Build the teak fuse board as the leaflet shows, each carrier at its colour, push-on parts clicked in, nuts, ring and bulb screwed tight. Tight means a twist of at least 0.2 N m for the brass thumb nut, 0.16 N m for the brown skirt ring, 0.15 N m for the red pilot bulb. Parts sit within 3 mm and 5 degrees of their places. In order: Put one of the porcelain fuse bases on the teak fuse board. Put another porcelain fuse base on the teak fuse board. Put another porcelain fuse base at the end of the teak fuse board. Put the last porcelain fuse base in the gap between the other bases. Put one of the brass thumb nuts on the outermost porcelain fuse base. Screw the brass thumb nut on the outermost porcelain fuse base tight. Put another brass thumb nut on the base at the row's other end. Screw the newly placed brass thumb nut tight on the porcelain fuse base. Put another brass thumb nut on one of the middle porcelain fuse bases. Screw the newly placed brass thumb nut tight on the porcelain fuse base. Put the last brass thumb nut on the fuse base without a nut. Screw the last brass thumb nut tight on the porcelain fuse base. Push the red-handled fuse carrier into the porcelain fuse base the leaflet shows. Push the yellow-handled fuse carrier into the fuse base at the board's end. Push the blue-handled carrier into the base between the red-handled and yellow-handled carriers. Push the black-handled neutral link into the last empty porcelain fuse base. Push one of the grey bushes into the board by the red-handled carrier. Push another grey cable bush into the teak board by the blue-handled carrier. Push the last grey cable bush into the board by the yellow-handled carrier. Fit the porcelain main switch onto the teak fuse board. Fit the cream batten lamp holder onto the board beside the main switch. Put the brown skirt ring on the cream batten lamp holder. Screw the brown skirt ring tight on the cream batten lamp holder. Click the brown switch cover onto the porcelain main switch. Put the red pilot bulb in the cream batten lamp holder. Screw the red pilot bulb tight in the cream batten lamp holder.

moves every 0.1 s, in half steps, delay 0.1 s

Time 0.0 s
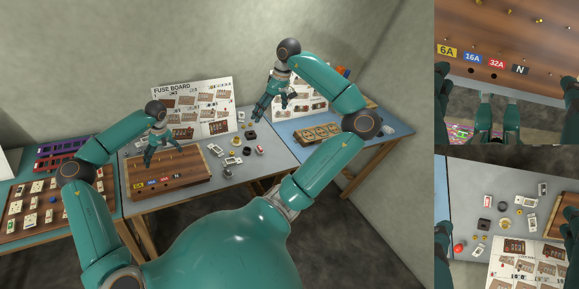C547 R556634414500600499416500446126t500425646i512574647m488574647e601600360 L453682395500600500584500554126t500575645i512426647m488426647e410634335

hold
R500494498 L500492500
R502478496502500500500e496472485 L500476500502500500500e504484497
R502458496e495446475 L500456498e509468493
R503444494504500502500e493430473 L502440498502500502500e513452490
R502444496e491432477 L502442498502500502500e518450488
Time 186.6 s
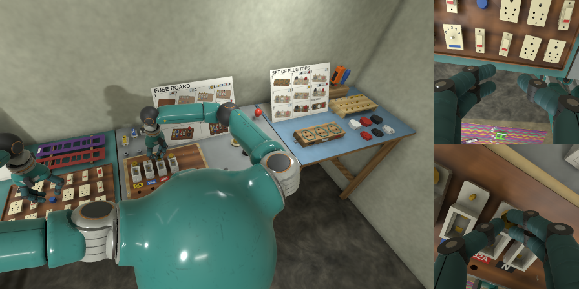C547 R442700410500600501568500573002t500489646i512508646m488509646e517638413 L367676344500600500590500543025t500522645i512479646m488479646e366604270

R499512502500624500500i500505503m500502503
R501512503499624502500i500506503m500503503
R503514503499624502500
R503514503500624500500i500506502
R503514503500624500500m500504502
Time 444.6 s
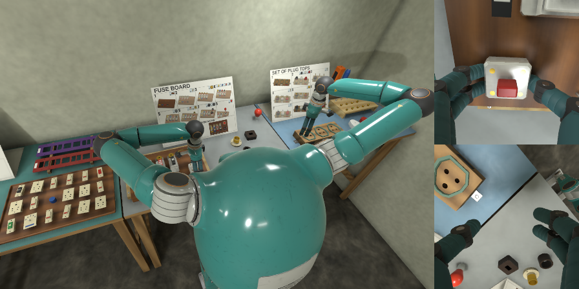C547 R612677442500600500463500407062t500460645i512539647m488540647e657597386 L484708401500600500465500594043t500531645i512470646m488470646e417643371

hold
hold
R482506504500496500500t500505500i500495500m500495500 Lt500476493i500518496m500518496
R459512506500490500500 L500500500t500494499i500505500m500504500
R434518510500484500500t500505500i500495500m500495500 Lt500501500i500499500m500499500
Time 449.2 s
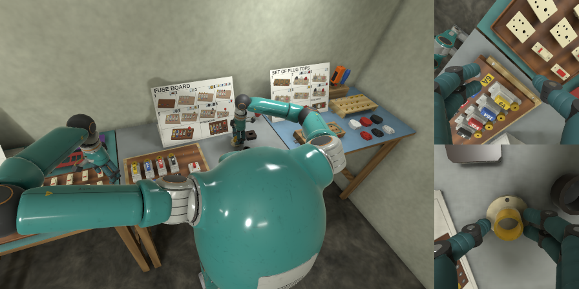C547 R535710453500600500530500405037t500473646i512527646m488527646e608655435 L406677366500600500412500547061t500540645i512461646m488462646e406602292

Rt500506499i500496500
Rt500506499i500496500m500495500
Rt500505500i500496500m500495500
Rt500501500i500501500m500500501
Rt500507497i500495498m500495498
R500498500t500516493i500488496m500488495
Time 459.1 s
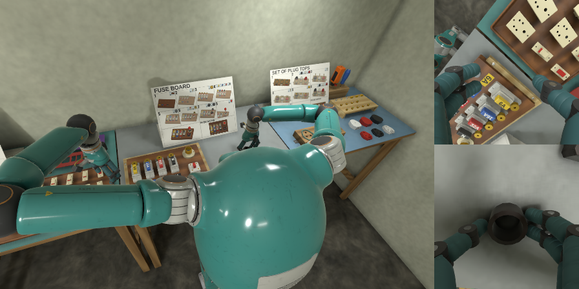C547 R548714436500600500584500554042t500469645i512529646m488529647e623648432 L406677366500600500412500547061t500540645i512461646m488462646e406602292

Rt500504500i500495500m500495500
Rt500502500i500498500m500498500
Rt500509498i500494499m500494499
Rt500515496i500490497m500490497
Rt500517494i500488496m500488496
Rt500517495i500486496m500487496
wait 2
R498482499498498499500
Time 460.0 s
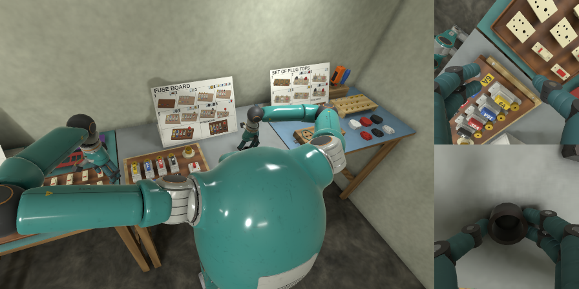C547 R548714436500600500584500554036t500473645i512527646m488526646e623648432 L406677366500600500412500547061t500540645i512461646m488462646e406602292

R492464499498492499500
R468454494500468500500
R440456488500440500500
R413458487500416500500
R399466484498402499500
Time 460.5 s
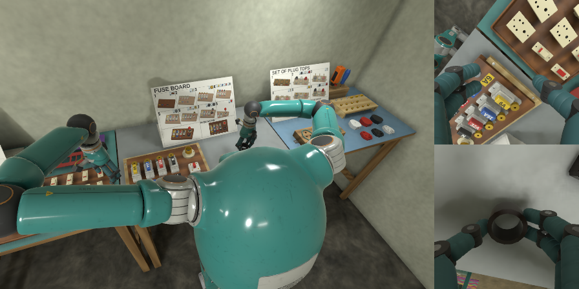C547 R541705435500600500569500572036t500473645i512527646m488525646e616644435 L406677366500600500412499547061t500540645i512461646m488462646e406602292

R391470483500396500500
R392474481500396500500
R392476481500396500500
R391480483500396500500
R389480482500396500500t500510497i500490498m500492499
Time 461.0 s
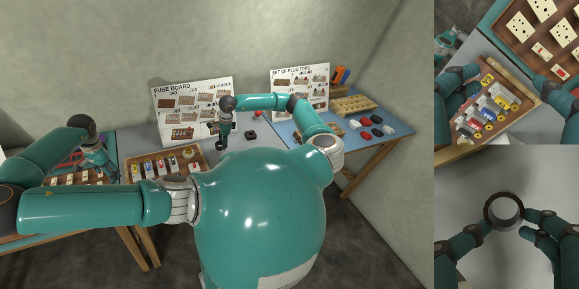C547 R513697430501600500483500599021t500481643i512521645m488518644e587641440 L406677366500600500412499547061t500540645i512461646m488462646e406602292

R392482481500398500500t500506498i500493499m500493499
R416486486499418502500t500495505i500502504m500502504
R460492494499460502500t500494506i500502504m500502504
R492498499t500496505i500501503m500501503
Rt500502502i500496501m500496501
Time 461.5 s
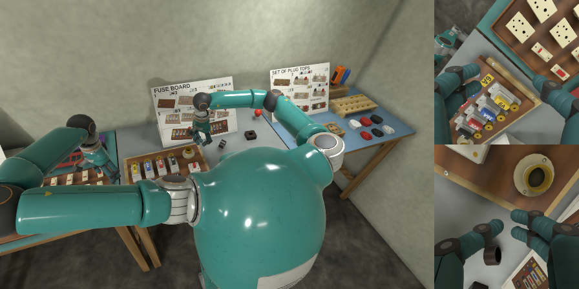C547 R490693426501600500420501560010t500486644i512514646m488514646e564637437 L406677366500600500412500547061t500540645i512461646m488462646e406602292

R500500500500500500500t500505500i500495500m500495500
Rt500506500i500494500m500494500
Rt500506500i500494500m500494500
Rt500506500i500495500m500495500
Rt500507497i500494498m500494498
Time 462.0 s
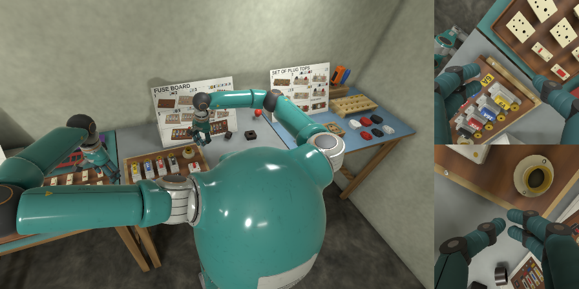C547 R490693426501600500420501560000t500492646i512507647m488507647e564637437 L406677366500600500412500547061t500540645i512461646m488462646e406602292

Rt500513493i500490495m500490495
Rt500512494i500490496m500490496
R502500501t500510496i500492497m500492497
R509502505497506503500t500502499i500498499m500497499
R519502513492514505500t500501500i500499500m500499500
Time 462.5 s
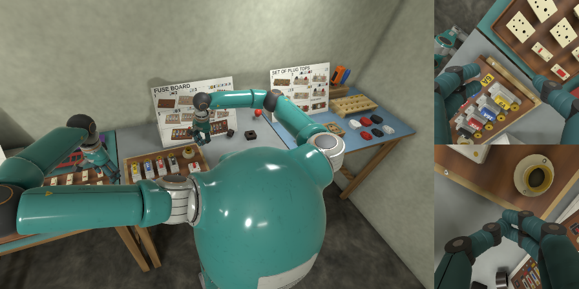C547 R491693426500600499421501561000t500496645i512503646m488503646e565637437 L406677366500600500412500547061t500540645i512461646m488462646e406602292

R533504525487526512500t500495501i500505501m500505501
R547506535482538519500t500482502i500518502m500518502
R559508543480548525500t500471500i500529500m500529500
R568510547479554528500t500473500i500526500m500526500
R573512551481556534500i500518499m500518499
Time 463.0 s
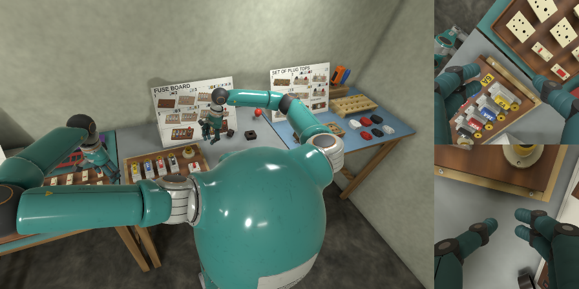C547 R503695436479597487448500586039t500471646i512527647m488527647e590644440 L406677366500600500412500547061t500540645i512461646m488462646e406602292

R574512549484558537500
R572510548489558536500
R572512546492556538500
R572514546498556540500
R572516546502558539500
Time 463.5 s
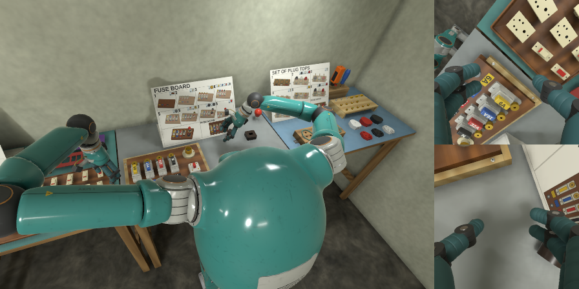C547 R520697448446584497494500600054t500464646i512535647m488535647e621651432 L406677366500600500412500547061t500540645i512461646m488462646e406602292

R567514544506556536500
R560516539509552533500
R550518531509542529500
R538518523509532522500
R526516516508522514500
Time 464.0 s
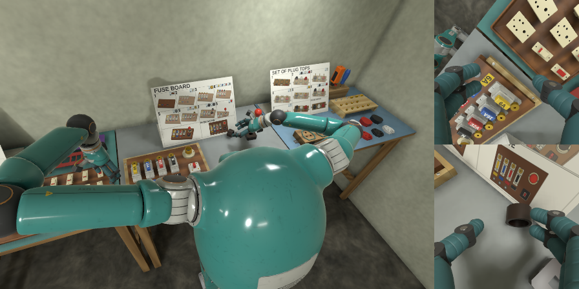C547 R536701459429562533542500591054t500464646i512536647m488535647e647657412 L406677366500600500412500547061t500540645i512461646m488462646e406602292

R515514510504514508500
R507508505
hold
R500500500
hold
R500502500t500501500i500498500m500498500
R497504501t500504499i500497499m500497499
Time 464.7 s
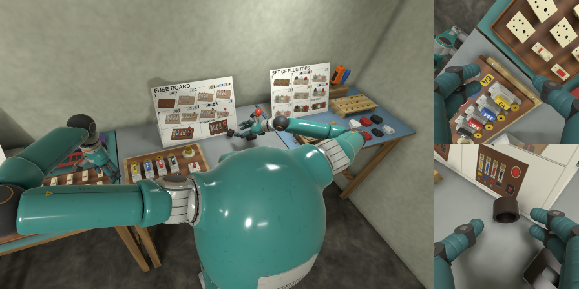C547 R539703461429559538547500588054t500464646i512535647m488535647e648660408 L406677366500600500412500547061t500540645i512461646m488462646e406602292

R493506502t500501500i500498500m500499500
R492508504
R492508504
R492508504
R492508504
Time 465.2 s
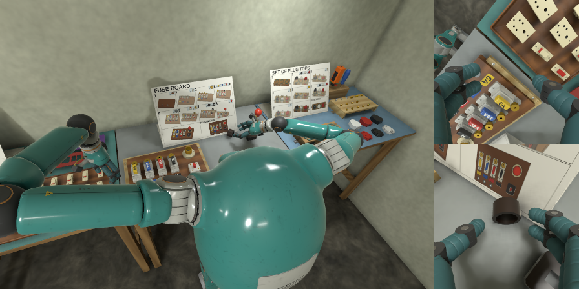C547 R537705462429559538547500588052t500465646i512534647m488534647e647662409 L406677366500600500412500547061t500540645i512461646m488462646e406602292

R492508504
R492508504
R492508504
R492508504
R492508504502502501500
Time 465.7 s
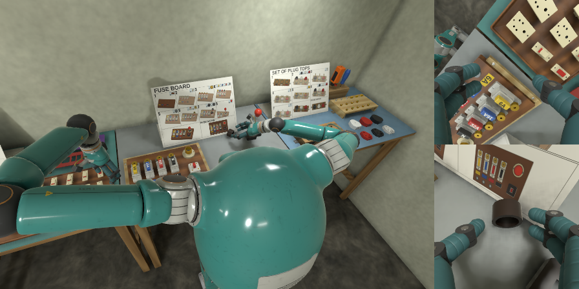C547 R535707463429559538547500588052t500465646i512534647m488534647e645664410 L406677366500600500412500547061t500540645i512461646m488462646e406602292

R492510504
R492510504
R492508504
R492508504
R492508504
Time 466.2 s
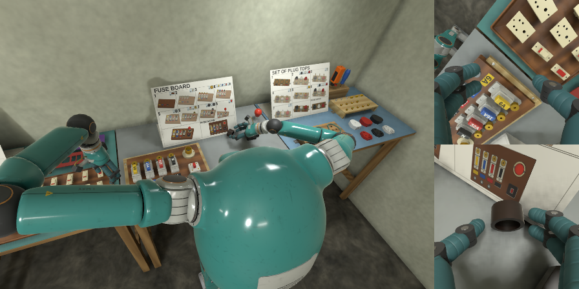C547 R533709464429558539548500588052t500465646i512534647m488534647e642667410 L406677366500600500412500547061t500540645i512461646m488462646e406602292

R492508504
R492508504
R494508504
R494508504
R492508504
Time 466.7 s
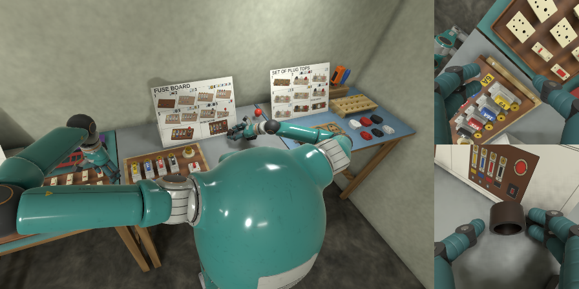C547 R531711465429558539548500588052t500465646i512534647m488534647e640669411 L406677366500600500412500547061t500540645i512461646m488462646e406602292

R493506502
R497504501
R499502502
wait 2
Rt500505500i500495500m500495500
R500502500
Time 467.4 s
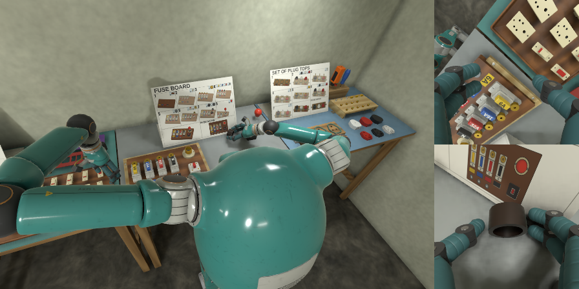C547 R530712465429558539548500588051t500465646i512534647m488534647e639671411 L406677366500600500412500547061t500540645i512461646m488462646e406602292

Rt500505500i500495500m500495500
Rt500506500i500495500m500495500
Rt500506500i500495500m500495500
Rt500501500i500499500m500495500
Rt500502500m500499500
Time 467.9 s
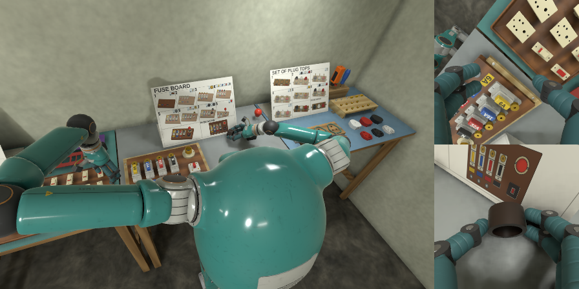C547 R530713465429558539548500588039t500471646i512528647m488527647e639671411 L406677366500600500412500547061t500540645i512461646m488462646e406602292

Rt500510497i500492498m500494498
Rt500520493i500486496m500488496
Ri500485496m500487496
Rt500517494
Rt500516495
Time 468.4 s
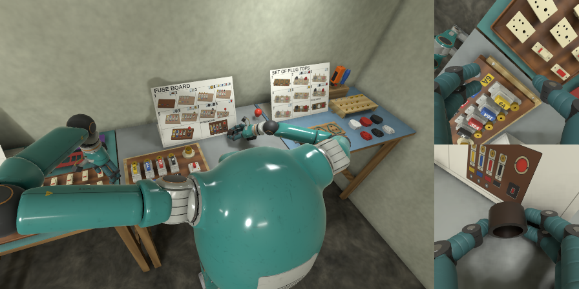C547 R530713465429558539548500588036t500473645i512528647m488526646e639671411 L406677366500600500412500547061t500540645i512461646m488462646e406602292

hold
R500492500
R500480500
R500464500
R499454497499502497500
R496462494493516489500
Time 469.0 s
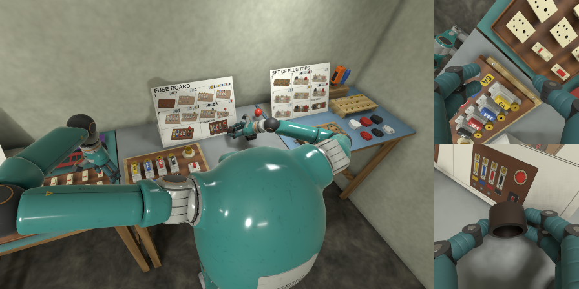C547 R530707465429558539548500588036t500473645i512528647m488526646e640669412 L406677366500600500412500547061t500540645i512461646m488462646e406602292

R495474492487534482500
R495484492484546479500t500517495i500485496
R495486492481550478500t500518494i500484495m500486496
R493488489476554478500t500521493i500482495m500484495
R494490487473558479500t500523492i500480494m500482495
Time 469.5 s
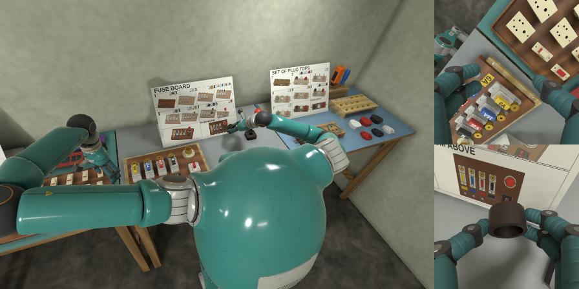C547 R529702463456575550575500566036t500473645i512528647m488526646e629672418 L406677366500600500412500547061t500540645i512461646m488462646e406602292

R495492485469562480500m500483495e400496546
R495494485464564482500e407462555
R494494487460566487500e423434557
R496494488458570493500e439426550
R496494488458570499500e456428537
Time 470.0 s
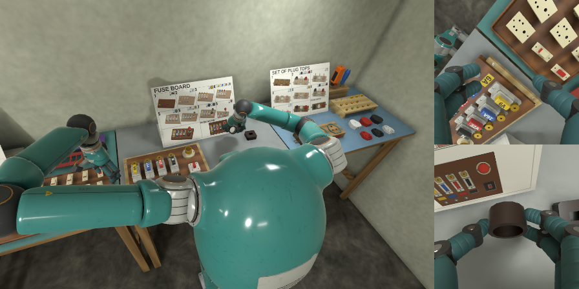C547 R529700459495593536599501513035t500474645i512528647m488525646e606666431 L406677366500600500412500547061t500540645i512461646m488462646e406602293

R499496487458568504500e475432527
R500496489460568509500e495438519
R500498487461568513500e507468509
R502500488463568520500
R503500486465568525500
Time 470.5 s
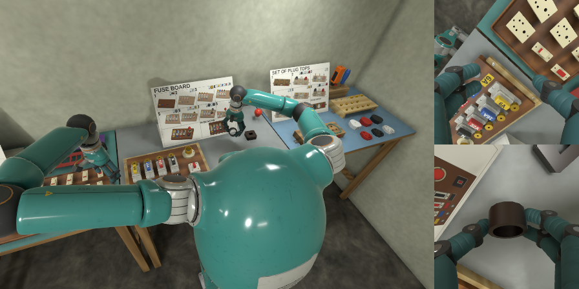C547 R529700454497600496585500447035t500474645i512528647m488525646e602652437 L406677366500600500412500547061t500540645i512461646m488462646e406602293

R505500487470568529500
R504502484474568531500
R504506484477568534500
R504506484482566536500
R504508482486564537500
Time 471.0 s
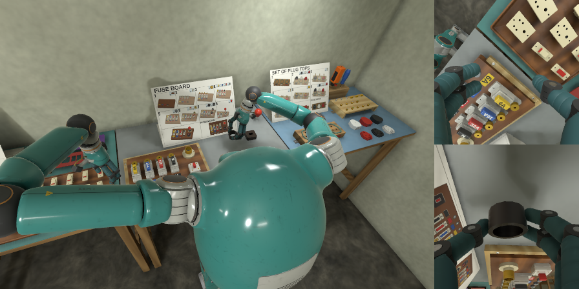C547 R529700450461591485536500407035t500474645i512528647m488525646e619662429 L406677366500600500412500547061t500540645i512461646m488462646e406602292

R504512482491558535500
R502526488495540524500
R500538494499522515500
R499536497
R501526498
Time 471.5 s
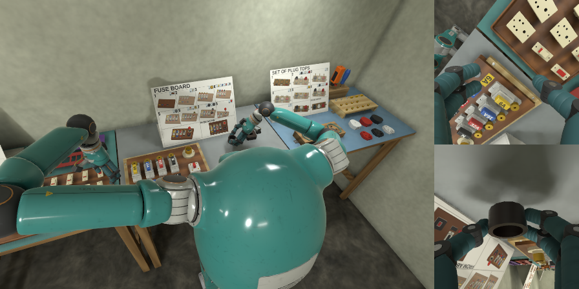C547 R529707448441581497505500400035t500474645i512528647m488525646e630671418 L406677366500600500412500547061t500540645i512461646m488462646e406602292

R500514500
hold
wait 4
R503502499
R503506499
R500508500
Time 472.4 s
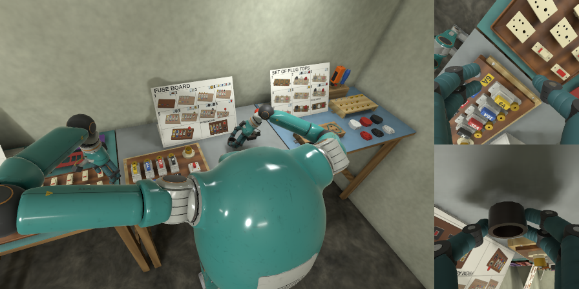C547 R529709448441581497505500400035t500474645i512528647m488525646e630671418 L406677366500600500412500547061t500540645i512461646m488462646e406602292

R500510500
R500510500
R500510500
R500510500
R500510500
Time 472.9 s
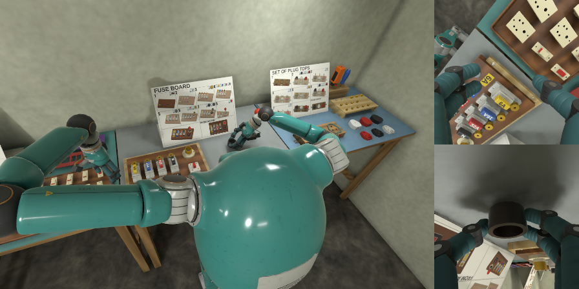C547 R529711448441581497505500400035t500474645i512528647m488525646e630672417 L406677366500600500412500547061t500540645i512461646m488462646e406602292

R500510500
R500510500
R500510500
R500500500t500521493i500482495m500484495
hold
